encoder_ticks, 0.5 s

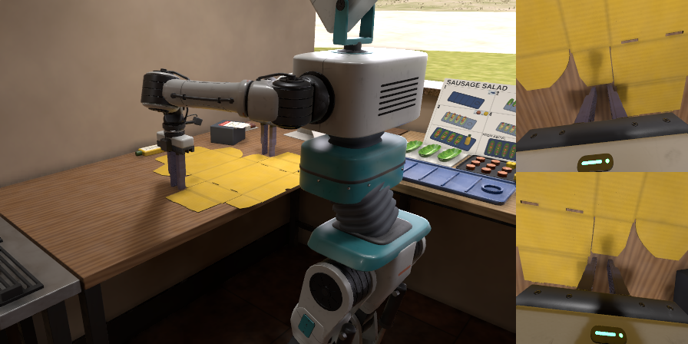R joints 88 29 -105 63 -84 75 -62, 584 -237 12, 0 0 -100, 100 7 0, 26. L joints 92 30 -111 73 -82 72 -45, 554 205 12, 0 0 -100, -100 -6 0, 26. Torso joints 384. Base. Camera -564 927 550, 67 -65 -36, -69 -72 0
3054,2383,850,2759,1096,2902,1346,26,3096,2390,788,2882,1113,2862,1539,26,384,0,0,2048

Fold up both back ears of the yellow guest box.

3053,2365,849,2756,1095,2902,1410,26,3093,2368,789,2869,1113,2864,1598,26,383,0,0,2048
